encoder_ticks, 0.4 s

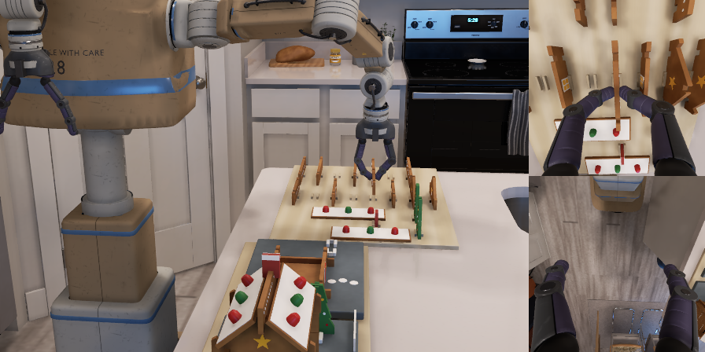R joints 126 -13 -106 79 -73 39 92, 347 8 290, 0 0 -100, 0 100 0, 126, tips 0 -74 146, 0 74 147. L joints 111 67 101 97 52 7 15, -84 654 75, -14 0 -99, 1 100 0, 2, tips 0 10 145, 0 -9 146. Torso joints 652. Base. Camera 1588 616 604, -94 -13 -30, -13 99 -2
3484,1904,844,2945,1217,2493,3099,126,0,-74,146,0,74,147,3313,2805,3192,3147,2637,2126,2221,2,0,10,145,0,-9,146,652,0,0,2048

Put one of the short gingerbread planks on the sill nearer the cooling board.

3484,1905,844,2944,1217,2493,3098,126,0,-74,146,0,74,147,3300,2679,3192,3262,2651,2095,2130,0,0,2,143,0,2,141,652,0,0,2048
